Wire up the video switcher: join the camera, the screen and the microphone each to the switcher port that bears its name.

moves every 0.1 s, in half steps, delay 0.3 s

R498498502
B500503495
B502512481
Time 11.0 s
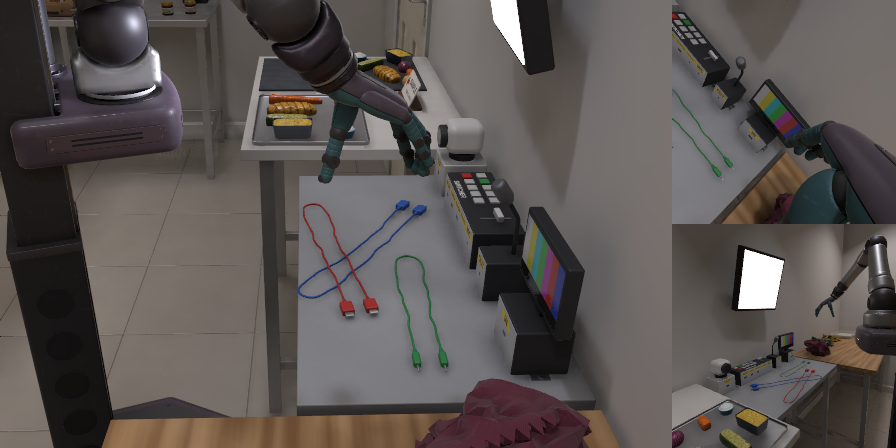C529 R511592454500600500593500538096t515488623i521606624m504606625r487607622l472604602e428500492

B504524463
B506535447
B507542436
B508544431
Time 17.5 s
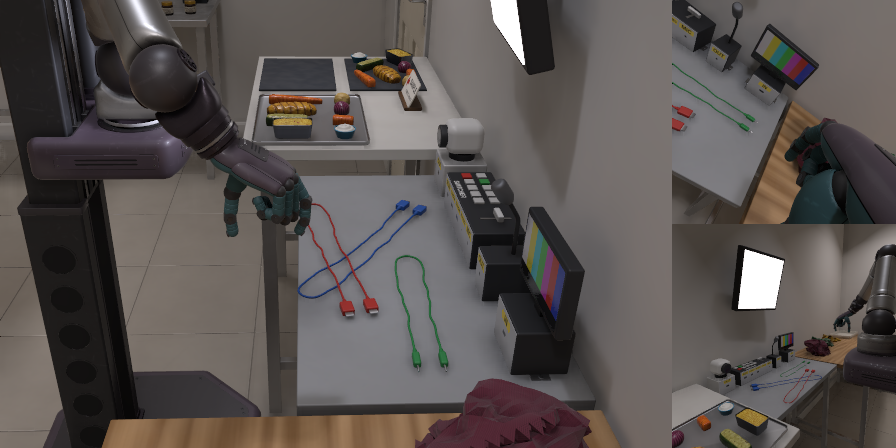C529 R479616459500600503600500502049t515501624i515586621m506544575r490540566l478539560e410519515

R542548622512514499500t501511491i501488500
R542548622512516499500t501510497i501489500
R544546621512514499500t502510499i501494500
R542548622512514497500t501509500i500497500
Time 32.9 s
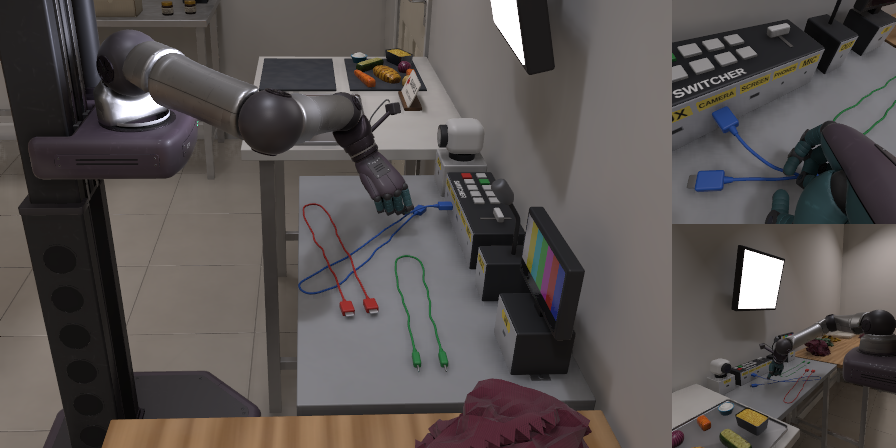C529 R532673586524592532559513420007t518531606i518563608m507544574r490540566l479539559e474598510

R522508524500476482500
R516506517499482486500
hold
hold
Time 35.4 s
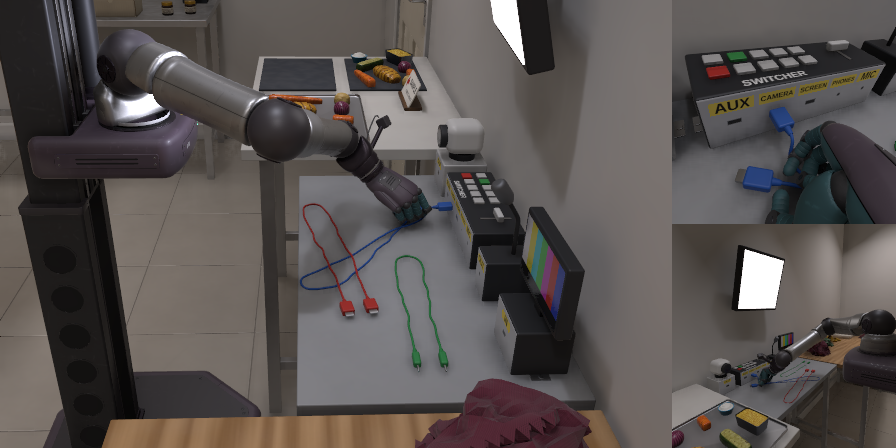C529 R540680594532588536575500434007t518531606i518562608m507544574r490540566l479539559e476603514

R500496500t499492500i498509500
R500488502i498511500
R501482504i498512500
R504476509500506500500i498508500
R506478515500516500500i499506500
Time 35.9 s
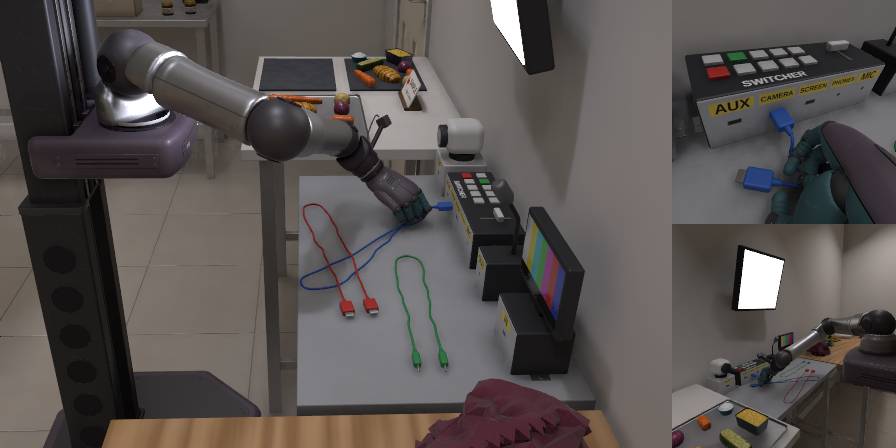C529 R540680594532588536575500434013t518527606i517566607m507544575r490540566l479539559e476603514

R511482522500528498500i499504500
R512492526498536498500e532528560
R515498529498542500500i499501500e535532572
R515500529498540500500e534530576
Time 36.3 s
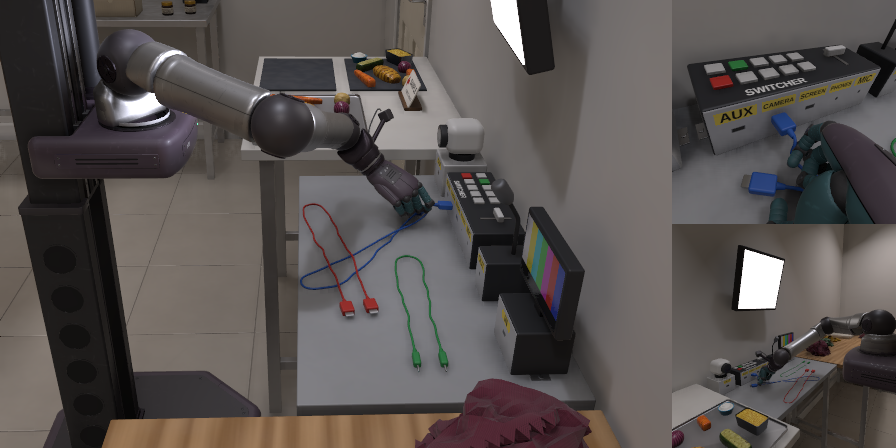C529 R541677596533588535572501430021t517523606i516574607m507544575r490540566l479539559e478602516

R512500526500534500500i500499500e527522566
R509500521500524500500i500498500e519514549
Ri500497500e511506528
Ri500495500
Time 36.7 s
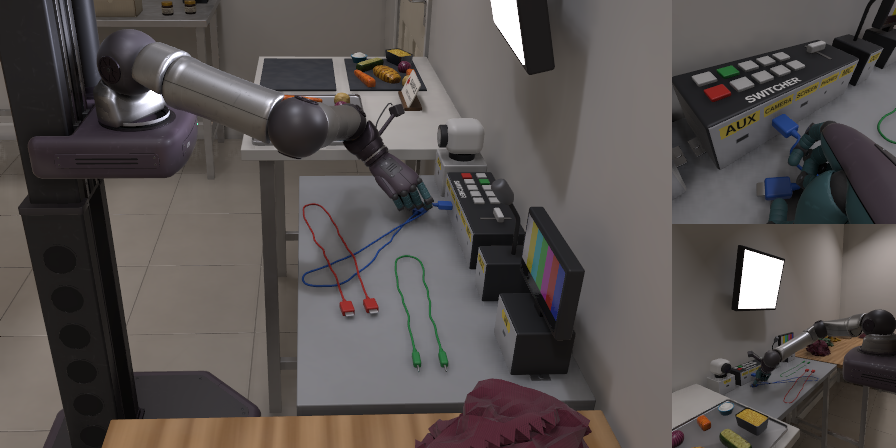C529 R543677599540588526553500415022t517523606i516576607m507544575r490540566l479539559e483606526

Ri500494500
Ri501494500
Ri501493499
hold
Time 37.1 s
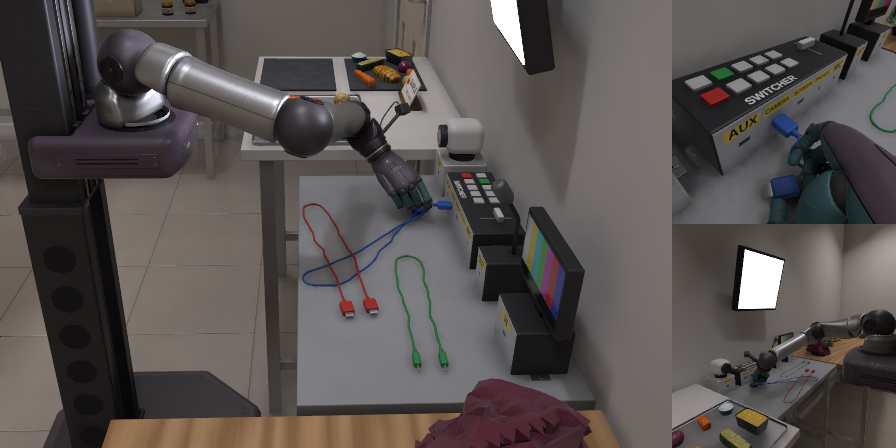C529 R544677601543588522545501411022t517523606i516575608m507544575r490540566l479539559e485608532

R497496507i501493499
R495496505i501493499
R493492504i501493499
R492490500i501493499
R492486500
R491482498
R493482497
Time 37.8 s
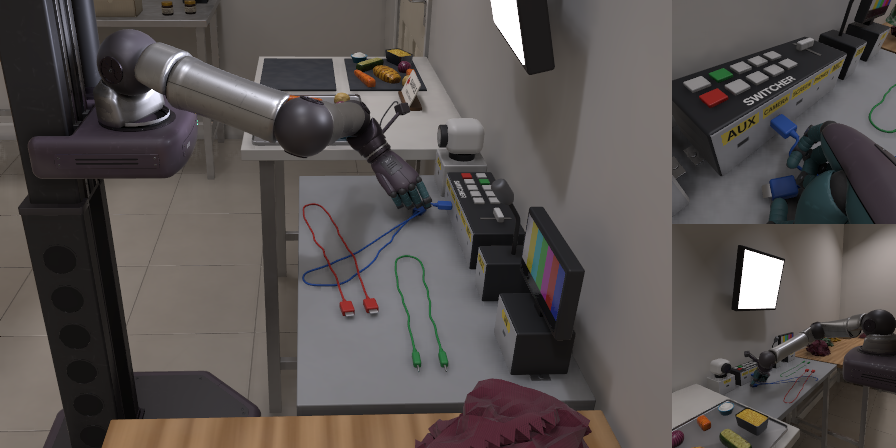C529 R544677600542588522546501411020t517523606i517572608m507544575r490540566l479539559e485608531

R493484497i500502500
Ri500504500
hold
R498496498i500503500
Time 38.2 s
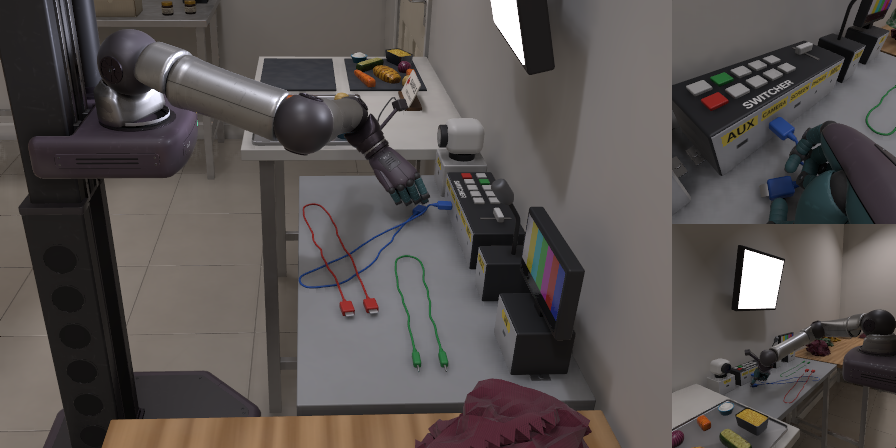C529 R543674600542588523547500411017t517523606i517566607m507544575r490540566l479539559e485606530

hold
hold
hold
R500496498t500505500i500496500
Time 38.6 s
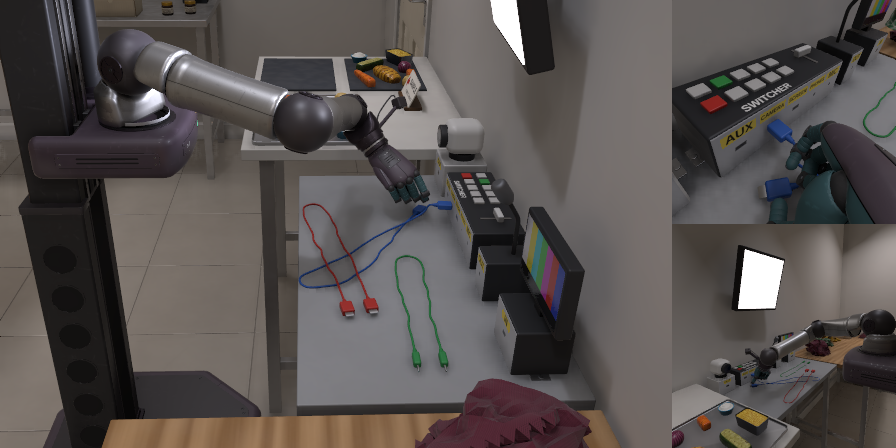C529 R543673600542588522547500412019t517523606i517570607m507544575r490540566l479539559e485606530

R499494496
R500492492i500496500
R500490490i500496500
R501488487i500496500e495498489
R501488487t500501500e496498491
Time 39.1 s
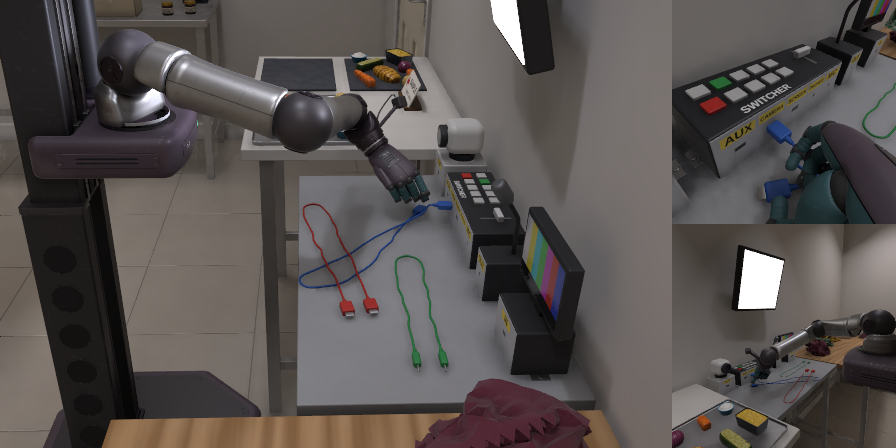C529 R543673600542588522547500412015t517526606i517568607m507544575r490540566l479539559e485605530

R501490487t500503500e496498491
R500492492t501500500i500499500e496500493
Rt501502499i501496499m500500497r500501498l500500498
Rt501500500i500499500m499500500r500501500l501500500
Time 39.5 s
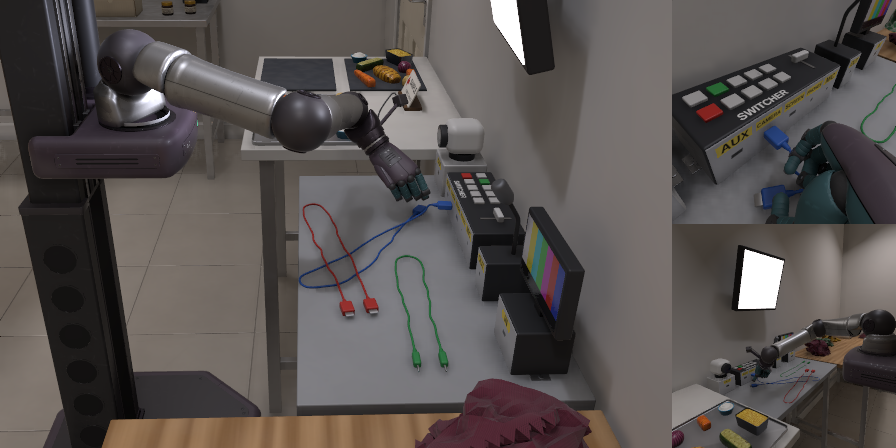C529 R543671598542588523547500412010t517528606i518564607m507544575r490540566l479539559e484605528

Rt500503499i500498499m500500499r500500499l500500499
Rt500501501i500501501m500500501r500500501l500500501
Ri500501501m500500501
Rr500500501
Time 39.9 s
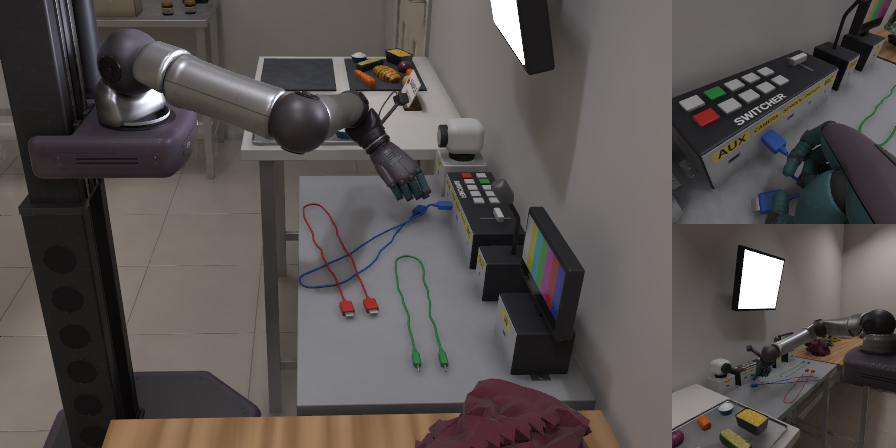C529 R543670597542588523547500412006t518531606i518562607m506544573r490540565l479539559e484605527

R498500500497498503500t499493501i499507500
R500502502494494508500
R501504504489488517500
R502508508485482524500t500498499
R502508510482478529500
R503510512478476532500
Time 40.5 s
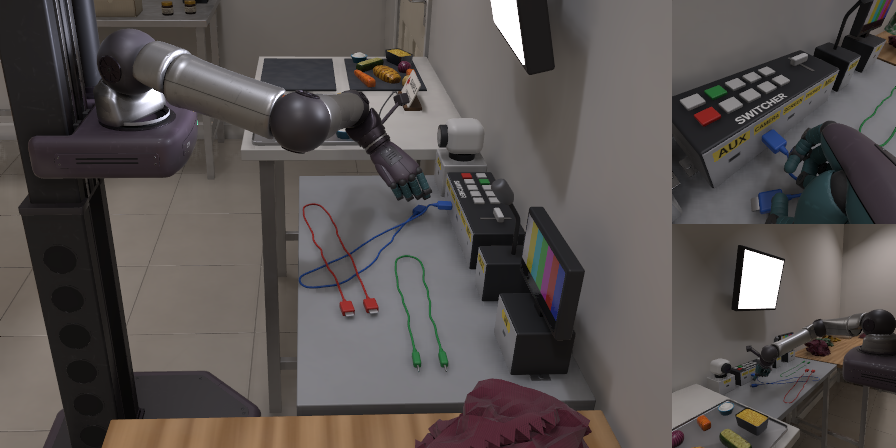C529 R543671597541589522548500412014t517527607i517567608m506544574r490540566l478539559e484604528

R503510514477474532500
R503510514476474530500
R505510513476474528500
R505512511475476526500
